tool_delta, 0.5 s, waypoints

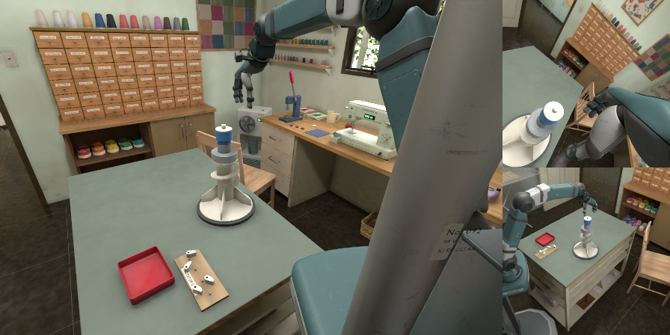R -20 193 836, 0 100 0, -46 0 89, 67, tips 15 6 125, 21 88 126, 4 88 125. Base. Camera 635, 1 46 89, 100 -2 0

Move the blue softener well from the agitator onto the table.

R497501500500500500501t500500500i500499500m500501500 B503500544
